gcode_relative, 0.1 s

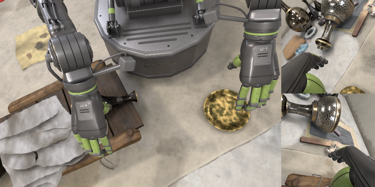R 528 -148 337, 0 0 -100, 100 0 0, 96, tips 15 -12 123, 21 106 124, 4 106 125, -13 107 122, -28 104 102. L 436 194 337, 0 0 -100, -100 0 0, 96, tips 15 12 123, 21 -106 124, 4 -106 125, -13 -107 122, -28 -104 102. Camera 625 -6 800, -38 -11 -92, 3 99 -13

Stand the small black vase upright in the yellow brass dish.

T1 G91 G1 X-0.1 Y-7.2 Z-0.1
T2 G91 G1 X-0.9 Y-3.5 Z-0.2 A0.4 B-0.6 C-1.0 S96.0
